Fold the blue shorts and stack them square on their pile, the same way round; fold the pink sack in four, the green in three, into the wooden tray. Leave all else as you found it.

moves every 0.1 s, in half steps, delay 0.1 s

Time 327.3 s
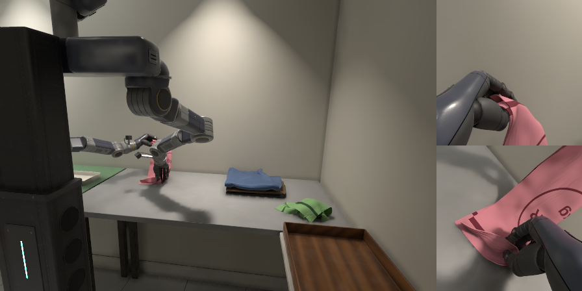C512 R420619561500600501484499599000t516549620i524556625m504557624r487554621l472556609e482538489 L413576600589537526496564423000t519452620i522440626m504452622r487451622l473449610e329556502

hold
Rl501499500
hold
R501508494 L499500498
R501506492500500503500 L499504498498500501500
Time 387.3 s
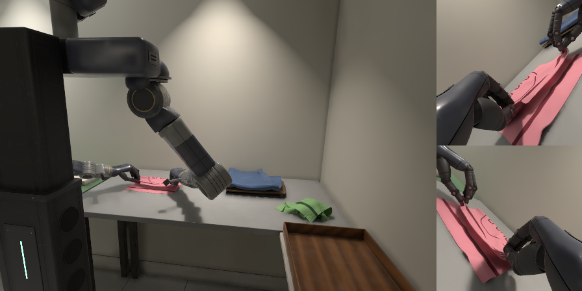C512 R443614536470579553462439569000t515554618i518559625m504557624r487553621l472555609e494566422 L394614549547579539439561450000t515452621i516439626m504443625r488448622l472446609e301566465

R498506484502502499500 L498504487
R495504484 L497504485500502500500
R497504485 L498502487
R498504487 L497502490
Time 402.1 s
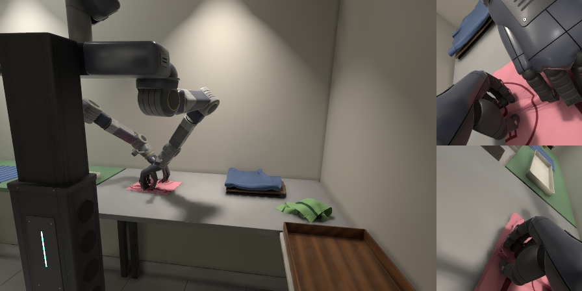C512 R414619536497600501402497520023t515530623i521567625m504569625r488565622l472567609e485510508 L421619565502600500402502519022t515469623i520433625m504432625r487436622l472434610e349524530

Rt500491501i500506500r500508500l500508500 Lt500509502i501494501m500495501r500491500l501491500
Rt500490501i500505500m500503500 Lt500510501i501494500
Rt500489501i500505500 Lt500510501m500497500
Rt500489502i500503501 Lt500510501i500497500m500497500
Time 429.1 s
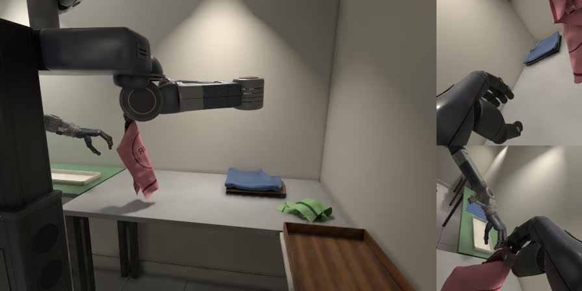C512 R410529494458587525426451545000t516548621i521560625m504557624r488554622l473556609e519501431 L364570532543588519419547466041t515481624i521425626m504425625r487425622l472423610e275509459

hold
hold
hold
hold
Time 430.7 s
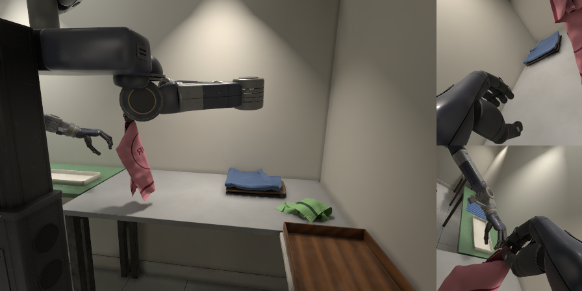C512 R410529494458587525426451545000t516548621i521560625m504557624r488554622l473556609e519501431 L364570532543588519419547466041t515481624i521425626m504425625r487425622l472423610e275509459

hold
hold
hold
hold
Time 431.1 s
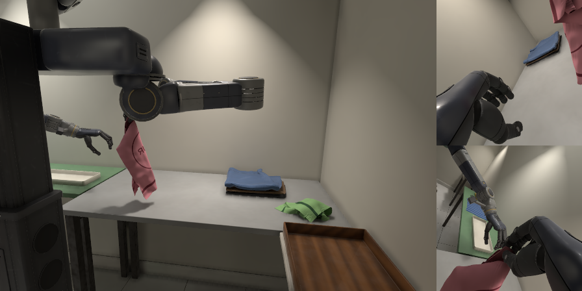C512 R410529494458587525426451545000t516548621i521560625m504557624r488554622l473556609e519501431 L364570532543588519419547466041t515481624i521425626m504425625r487425622l472423610e275509459

hold
hold
hold
hold
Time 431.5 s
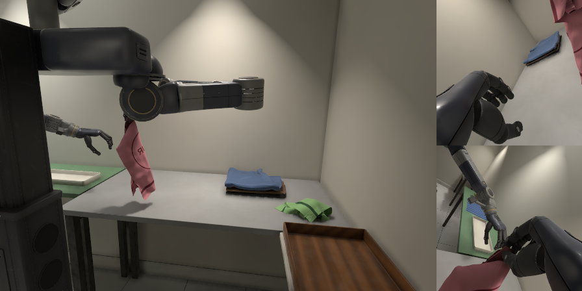C512 R410529494458587525426451545000t516548621i521560625m504557624r488554622l473556609e519501431 L364570532543588519419547466041t515481624i521425626m504425625r487425622l472423610e275509459

hold
hold
hold
hold
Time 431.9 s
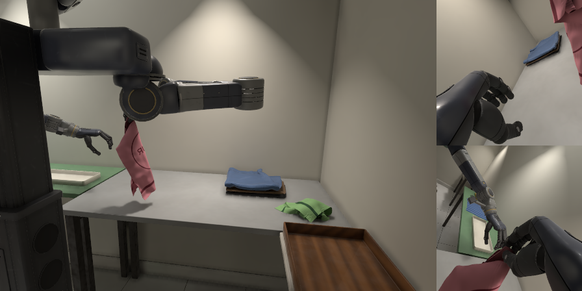C512 R410529494458587525426451545000t516548621i521560625m504557624r488554622l473556609e519501431 L364570532543588519419547466041t515481624i521425626m504425625r487425622l472423610e275509459

hold
hold
hold
hold
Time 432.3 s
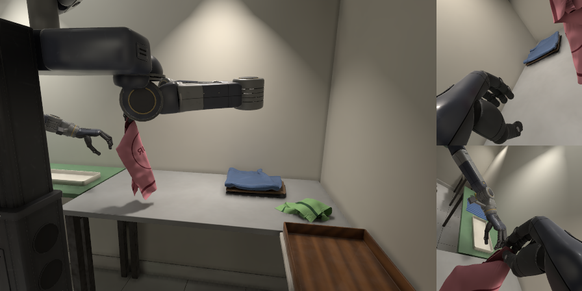C512 R410529494458587525426451545000t516548621i521560625m504557624r488554622l473556609e519501431 L364570532543588519419547466041t515481624i521425626m504425625r487425622l472423610e275509459

hold
hold
hold
hold
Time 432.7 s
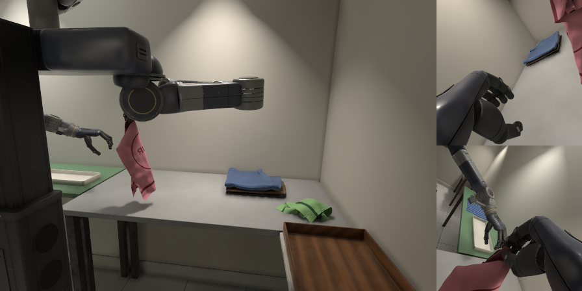C512 R410529494458587525426451545000t516548621i521560625m504557624r488554622l473556609e519501431 L364570532543588519419547466041t515481624i521425626m504425625r487425622l472423610e275509459

hold
hold
hold
hold
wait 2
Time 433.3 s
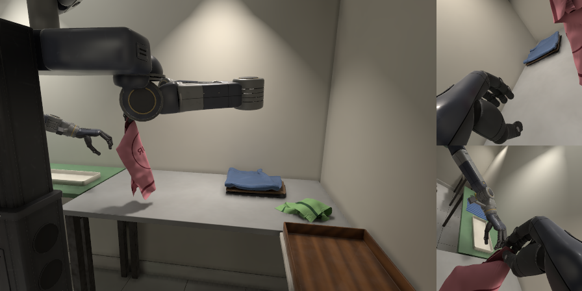C512 R410529494458587525426451545000t516548621i521560625m504557624r488554622l473556609e519501431 L364570532543588519419547466041t515481624i521425626m504425625r487425622l472423610e275509459

hold
R500500497504500505500 L499500496
R503500498508500511500e505526484 L500502493500498500500
R503500498510500517500 L501506487
R503500498514502522500 L501506484501498502500
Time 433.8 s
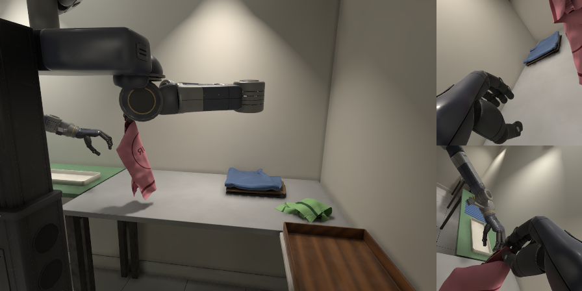C512 R410530494453583528428445543000t516548621i521560625m504557624r488554622l473556609e520507428 L364570531543588519419547465041t515481624i521425626m504425625r487425622l472423610e275509458

R506502498517502527500 L500508483500496503500
R507504500518502529500 L499512481498496501500
R507504500518502529500 L500512480498496501500
R506504501517502527500 L500512480498496501500
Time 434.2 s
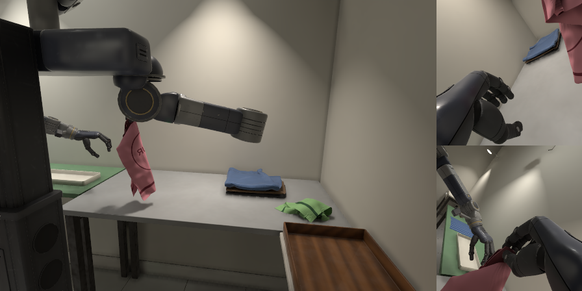C512 R411530494438568539442427536000t516548621i521560625m504557624r488554622l473556609e516536418 L363573528542589519419546462041t515481624i521425626m504425625r487425622l472423610e274510456

R506502501516504525500 L500514480500496500500
R504502502515506521500 L499514481501496502500
R504502502513506518500 L500514480500496503500
R506502501512504516500 L500512480498496501500
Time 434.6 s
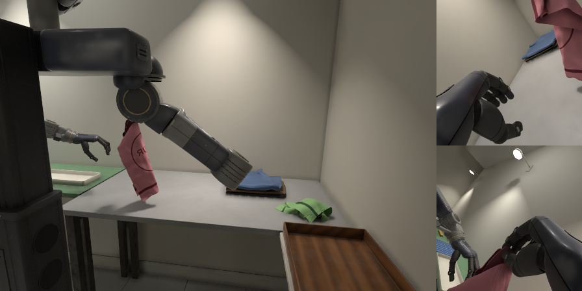C512 R412530496428550548458414528000t516548620i521560625m504557624r488554622l473556609e502559409 L363576524540589521420545460041t515481624i521425626m504425625r487425622l472423610e273511453

R506502501508504511500 L500514480498496501500
R505500504506506508500m500492497 L501514482498494501500
R505500504504508505500 L501514482
R505500504502510503500i499479492 L501514482501496502500
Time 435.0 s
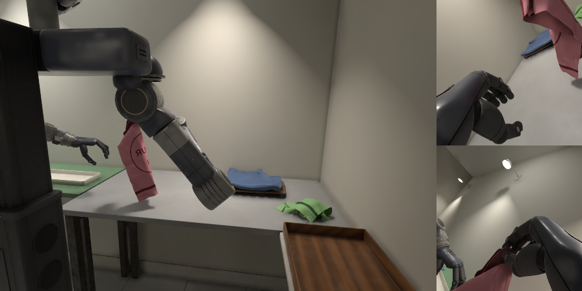C512 R413530497427541555467409525000t516548620i521560625m504556624r488554622l473556609e493567404 L363579520538590521422544456041t515481624i521425626m504425625r487425622l472423610e272512451

R505500504500512500500r500499500 L503514480501496502500
R507500502498514501500t503524486 L503514480498496501500
R507500502498516501500t503524486m501492496r500499500l500499500e513484488 L503516480498494501500
R508500504497520500500e534468495 L503516483
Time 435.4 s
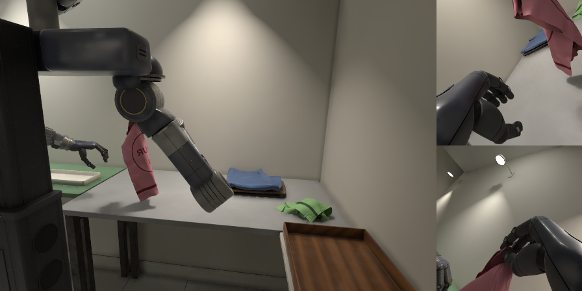C512 R414530498432541561470409528000t516549620i525558625m504556624r488553622l473556609e495565402 L364582517537590522423543454041t515481624i521425626m504425625r487425622l472423610e272514449

R505500504496520498500r500499500e561442510 L502512486501496502500
R503498500497516500500 L502510486
R502496499497512500500e597372551 L503508488498498501500
R506496501496518501500i495480491e585354572 L503510488498496501500
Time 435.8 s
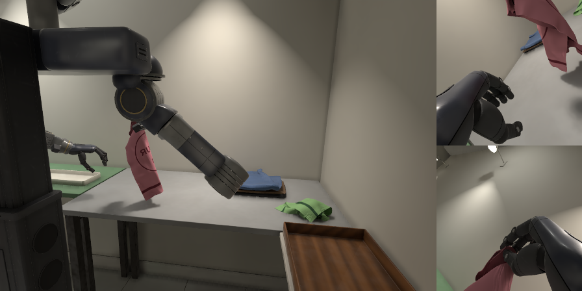C512 R415530500441543568474410534000t517550620i525559625m504556624r488552622l473555609e512545408 L364586514536591523424542451041t515481624i521425626m504425625r487425622l472423610e271516447

R509496506494526499500 L502514486498496501500
R510498507492532496500 L503516483498496501500
R508498507490534493500 L503514480500496500500
R508500507490532490500 L503514483501496502500
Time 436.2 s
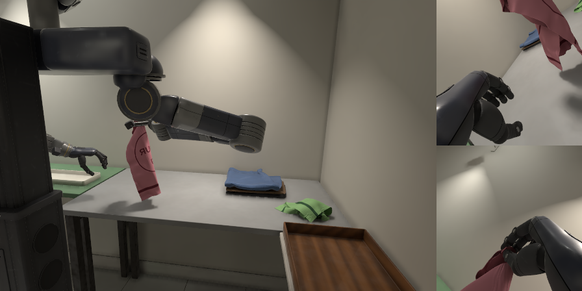C512 R417530501455548575479412543000t516550620i523559625m504556624r488552622l473555609e518525424 L365589511534591523425541449041t515481624i521425626m504425625r487425622l472423610e271519445

R509500506490530490500 L502514486501496502500
R508498504491524491500 L503510488498496501500
R504498502492518493500 L503508490
R503498500495512496500
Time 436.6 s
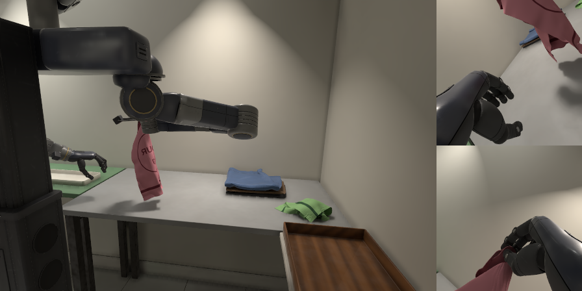C512 R419530503474556579483417553000t516550620i523559625m504556624r488552622l473555609e515523438 L365591508533591524426541446041t515481624i521425626m504425625r487425622l472423610e271521444

hold
hold
hold
hold
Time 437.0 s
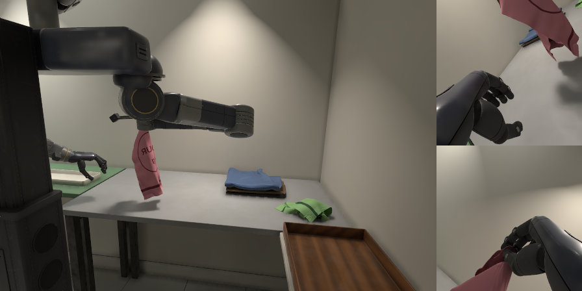C512 R420530503477558579484418555000t516550620i523559625m504556624r488552622l473555609e514523439 L366592508533591524426540446041t515481624i521425626m504425625r487425622l472423610e271521444

L500500497
hold
hold
hold
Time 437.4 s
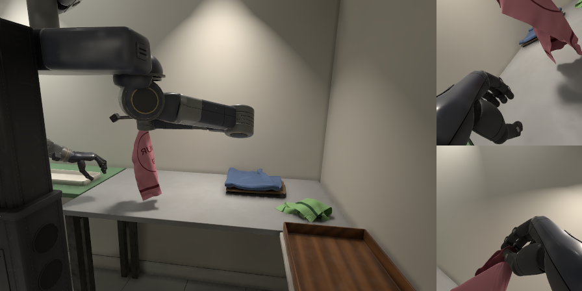C512 R420530503477558579484418555000t516550620i523559625m504556624r488552622l473555609e514523439 L366592508533591524426540446041t515481624i521425626m504425625r487425622l472423610e271521444

hold
hold
hold
hold
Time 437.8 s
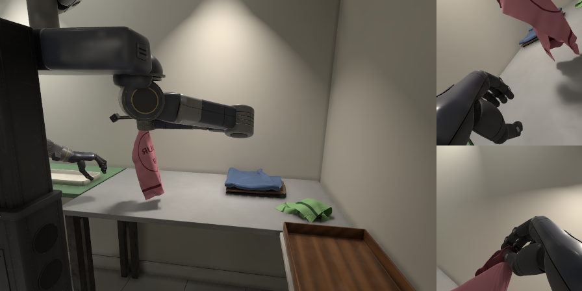C512 R420530503477558579484418555000t516550620i523559625m504556624r488552622l473555609e514524439 L366592508533591524426540446041t515481624i521425626m504425625r487425622l472423610e271521444

hold
hold
hold
hold
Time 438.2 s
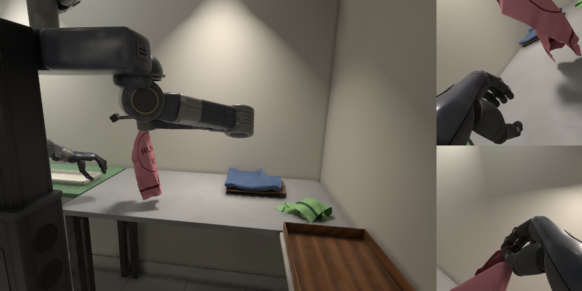C512 R420530503477558579484418555000t516550620i523559625m504556624r488552622l473555609e514524439 L366592508533591524426540446041t515481624i521425626m504425625r487425622l472423610e271521444

hold
R501506502e501496502
R504512505
R504518509497500500500
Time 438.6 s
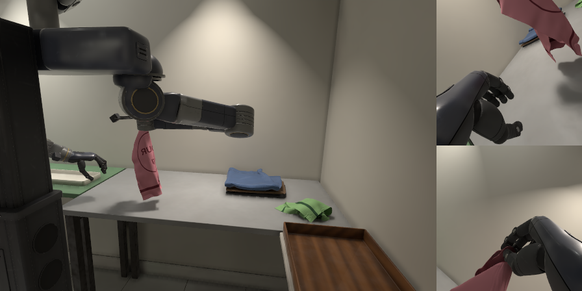C512 R420531504477558578484418555000t516550620i523559625m504556624r488552622l473555609e514523439 L366592508533591524426540446041t515481624i521425626m504425625r487425622l472423610e271521444

R505524514496500498500
R506532518496500498500
R509538523494500499500
R511538525494500499500e500500497
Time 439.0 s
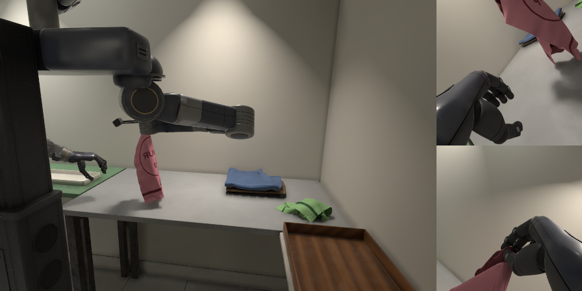C512 R421537508478560577483420558000t516550620i523559625m504556624r488552622l473555609e515525438 L366592508533591524426540446041t515481624i521425626m504425625r487425622l472423610e271521444

R510536527494500499500
R508534529494500499500
R510532527493500498500
R511532529
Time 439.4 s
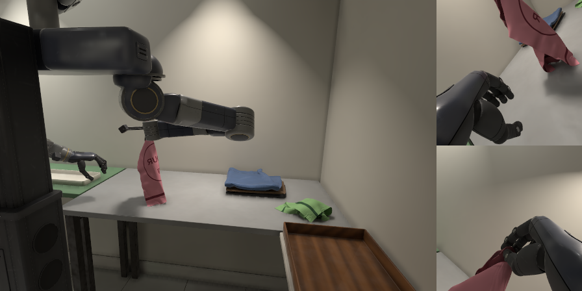C512 R423547515478564573482424562000t516550620i523559626m504556624r488552622l473555609e514525438 L366592508533591524426540446041t515481624i521425626m504425625r487425622l472423610e271521444

R511530532496500498500
R512530533494500499500e497498510
R512530533494500499500e497496512
R512530533494500499500
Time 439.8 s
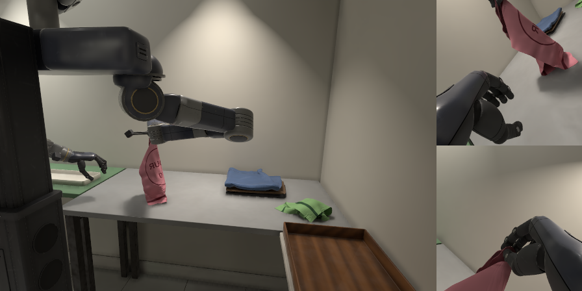C512 R426554523479567571481426565000t516550620i523559626m504556624r488552622l473555609e513526440 L366592508533591524426540446041t515481624i521425626m504425625r487425622l472423610e271521444

R512530533494500499500
R512530533496500498500
R512530533496500498500
R512528533494500499500e493496518
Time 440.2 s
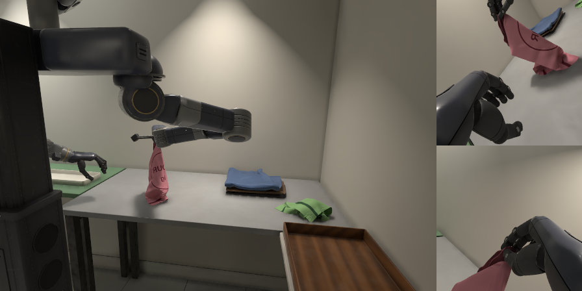C512 R428560530480570569480428567000t516550620i523559626m504556624r488552622l473555609e512528442 L366592508533591524426540446041t515481624i521425626m504425625r487425622l472423610e271521444

R512528533494500499500
R512530533496500498500
R514532532496500498500
R512532531496500498500
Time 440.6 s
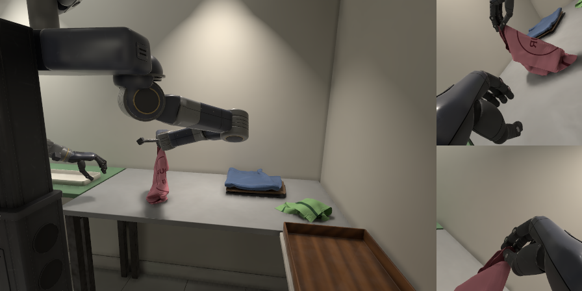C512 R430567538480573566480431570000t516550620i523559626m504556624r488552622l473555609e510529445 L366592508533591524426540446041t515481624i521425626m504425625r487425622l472423610e271521444

R511532529496500498500
R511532529494500499500
R510532530494500499500e486508518
R510534530496500498500e486510518
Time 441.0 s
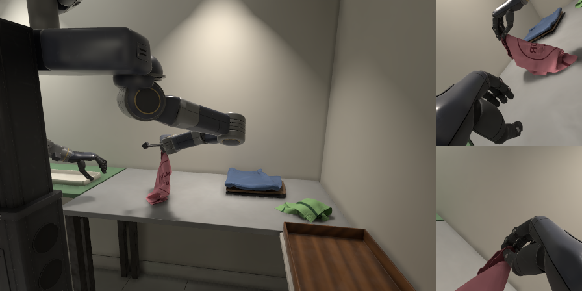C512 R433575545481576563479434572000t516550620i523559626m504556624r488552622l473555609e507531448 L366592508533591524426540446041t515481624i521425626m504425625r487425622l472423610e271521444

R511534529496500498500e485516513
R511534529496498498500e484518512
R511534529496498498500e484518512
R511534529497498500500e481524511
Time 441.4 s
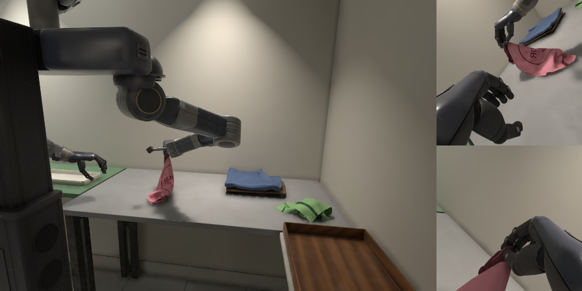C512 R435583552482578560477437574000t516550620i523559626m504556624r488552622l473555609e504535450 L366592508533591524426540446041t515481624i521425626m504425625r487425622l472423610e271521444

R511532529497498500500e480528510
R511534529496498498500
R511534529496498498500
R510534527497498500500
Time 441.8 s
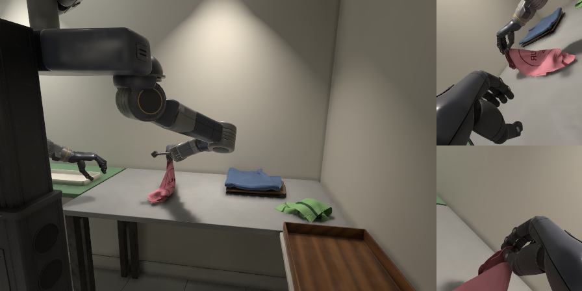C512 R437591559482580557475440576000t516550620i523559626m504556624r488552622l473555609e500541452 L366592508533591524426540446041t515481624i521425626m504425625r487425622l472423610e271521444

R510534527497498500500
R509530523497498500500
R509524519
R507518512499500498500
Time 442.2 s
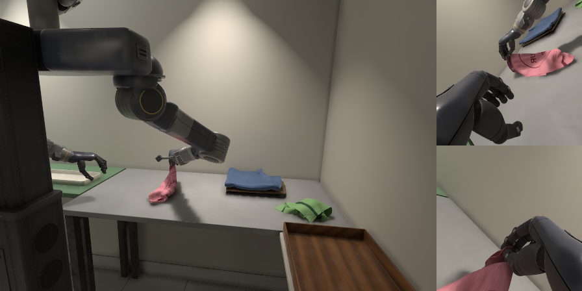C512 R439599565481581555474442577000t516550620i523559626m504556624r488552622l473555609e493551451 L366592508533591524426540446041t515481624i521425626m504425625r487425622l472423610e271521444

R503512508
R502504503500500500500
R502500499
hold
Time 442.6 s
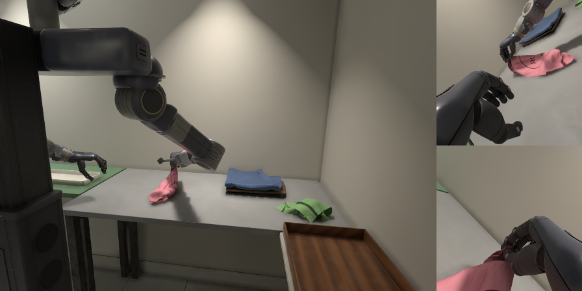C512 R440601566481582554473442577000t516550620i523559626m504556624r488552622l473555609e490554451 L365592508533591524426540446041t515481624i521425626m504425625r487425622l472423610e271521444

hold
hold
L508498494500498500500
L518498487500496500500
L529500482500494503500
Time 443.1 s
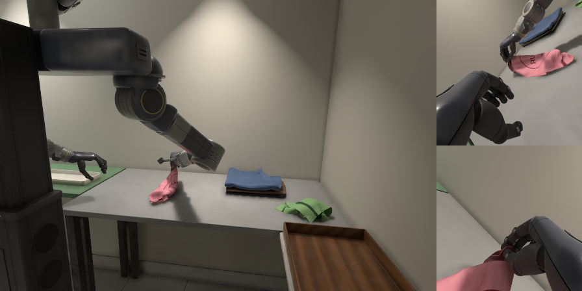C512 R440601566481582554473442577000t516550620i523559626m504556624r488552622l473555609e490554451 L367592507533591524427540445041t515481624i521425626m504425625r487425622l472423610e272522444

L537502476498492504500
L549502472498490504500
L555504470498488504500
L558506470498488504500e530530555
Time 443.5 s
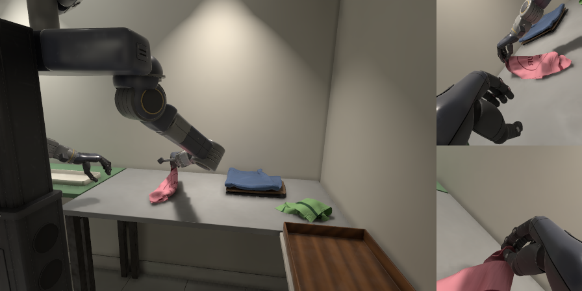C512 R440601566481582554473442577000t516550620i523559626m504556624r488552622l473555609e490554451 L375593503529593525429538440041t515481624i521425626m504425625r487425622l472423610e275525453

L559508472497490502500
L558508475497490502500
L557510476496488505500
L557510480496488505500
